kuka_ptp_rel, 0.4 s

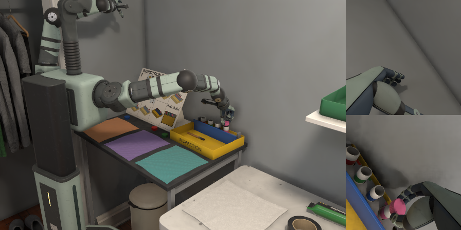R joints 134 64 24 82 33 -4 -62, 549 -510 103, 1 -2 -100, 99 -16 1, 26, tips 13 20 104, 20 59 105, 5 60 105, -8 36 47. L joints 169 2 51 77 76 8 9, 547 137 630, 79 18 -58, -44 -49 -75, 80, tips 12 7 104, 18 -85 106, 3 -86 105, -11 -86 102. Torso joints 732. Base. Camera -872 -1075 757, 79 49 -38, 53 -85 0

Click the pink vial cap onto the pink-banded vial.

R: PTP_REL {A1 -0.68, A2 -0.21, A3 0.04, A4 -0.35, A5 -0.54, A6 -0.09, A7 0.12}
R: GRIP(11.6)
L: PTP_REL {A1 -0.07, A2 -0.03, A3 -0.03, A4 -0.08, A5 -0.04, A6 0.01, A7 -0.03}
L: GRIP(79.6)
